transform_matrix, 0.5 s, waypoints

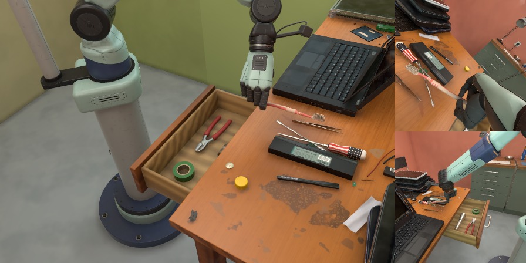R 423 -390 834, 0 -2 -100, -45 -90 1, 0, tips 18 36 106, 19 55 108, 6 44 66, -10 42 59, -22 40 53. Camera 173 -1063 1447, 7 71 -70, 98 -20 -10
matrix: 0.895 -0.445 0.003 0.423 -0.445 -0.895 -0.017 -0.390 0.011 0.014 -1.000 0.834; gripper: 0.000; thumb: 0.018 0.036 0.106; index: 0.019 0.055 0.108; middle: 0.006 0.044 0.066; ring: -0.010 0.042 0.059; little: -0.022 0.040 0.053

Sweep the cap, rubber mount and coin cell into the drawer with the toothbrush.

matrix: 0.986 -0.164 0.038 0.308 -0.161 -0.984 -0.081 -0.461 0.050 0.074 -0.996 0.836; thumb: 0.021 0.054 0.095; index: 0.023 0.039 0.096; middle: 0.006 0.044 0.064; ring: -0.010 0.042 0.057; little: -0.022 0.041 0.053
